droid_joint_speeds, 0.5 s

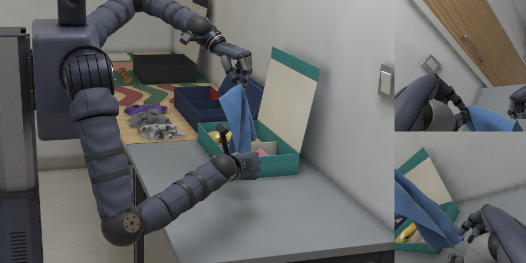R joints 6 27 -23 110 64 -36 38, 495 -37 948, 0 93 -37, 100 1 3, 19, tips 15 23 124, 15 71 125, 6 43 74, -10 40 66, -22 39 60. L joints 120 46 -116 118 74 -23 38, 523 38 1152, 23 -29 -93, -57 73 -37, 0, tips 16 -41 123, 17 -56 124, 6 -45 63, -10 -43 56, -22 -42 51. Torso joints 742. Base. Camera -38 -1567 1556, 25 92 -31, 97 -25 2

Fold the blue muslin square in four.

[0.05, -0.07, -0.06, -0.04, -0.04, -0.01, 0.00, 0.79, 0.000, 0.000, 0.000, 0.000, 0.000, 0.000, 0.000, 0.000, 0.000, 0.000, 0.000, 0.000, 0.000, 0.000, 0.000, 0.00, 0.00, 0.00, 0.00, 0.00, 0.00, 0.00, 1.00, 0.000, 0.000, 0.000, 0.000, 0.000, 0.000, 0.000, 0.000, 0.000, 0.000, 0.000, 0.000, 0.000, 0.000, 0.000, 0.000, 0.000, 0.000, 0.000]
